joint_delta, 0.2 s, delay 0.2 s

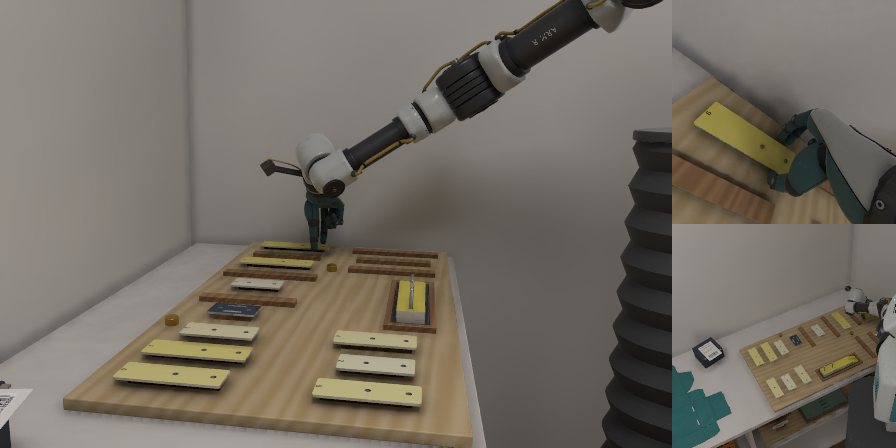R joints -18 61 45 41 -69 118, 37 -799 38, -1 -1 -100, -82 -57 2, 49, tips 15 14 124, 23 79 125, 6 79 125, -10 40 66, -21 40 60. Torso joints 443. Base. Camera 983 113 341, -73 -66 -20, -68 74 2

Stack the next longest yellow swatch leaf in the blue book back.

R532483469473507485499t500500500i500501500m500501500r500500500l500500500 B500500500
